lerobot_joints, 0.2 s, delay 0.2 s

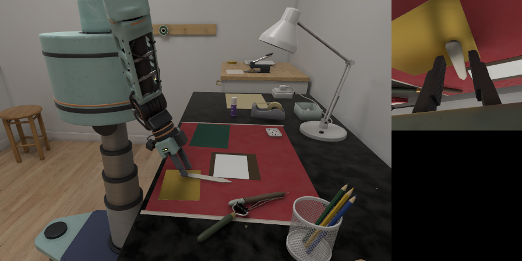R joints 64 84 11 124 -16 -45 -42, 319 -223 9, 46 -7 -89, 15 99 0, 30. Torso joints 349. Camera 412 -828 418, -11 91 -41, 99 11 -1
{"j1.pos": 63.9, "j2.pos": 84.1, "j3.pos": 11.2, "j4.pos": 123.7, "j5.pos": -16.2, "j6.pos": -44.8, "j7.pos": -42.3, "grip.pos": 38, "t1.pos": 348.6}

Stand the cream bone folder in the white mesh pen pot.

{"j1.pos": 64.0, "j2.pos": 85.3, "j3.pos": 11.3, "j4.pos": 122.4, "j5.pos": -16.3, "j6.pos": -44.8, "j7.pos": -42.6, "grip.pos": 25, "t1.pos": 347.4}
